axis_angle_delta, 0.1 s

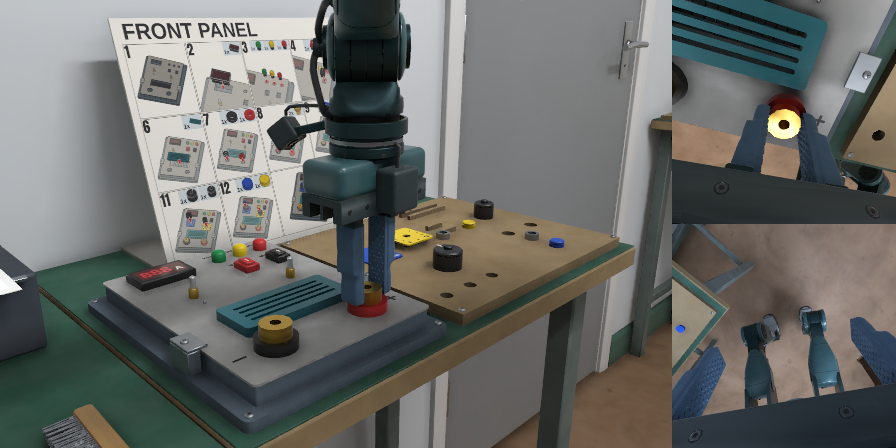R 412 -63 270, 0 0 -100, 0 -100 0, 110. L 189 477 43, 0 0 -100, 61 -79 0, 26. Base. Camera -338 581 269, 94 -14 -30, -15 -99 -1

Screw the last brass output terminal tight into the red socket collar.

right position: 0.0 0.0 0.0
left position: 0.0 0.0 0.0; rotation: 0.15 -0.07 -0.99 0.5; gripper: 4.0
base: 0.0 0.0 0.0
